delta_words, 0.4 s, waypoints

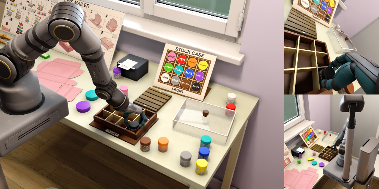R -14 841 975, -2 100 0, 98 2 19, 33, tips 13 16 104, 17 61 105, 3 61 105. Base. Camera 894, 1 58 81, 100 -2 0

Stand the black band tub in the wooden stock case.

R right 1 down 2 tipaway 0 close 14t500503499i500497499m500498499 B500500500
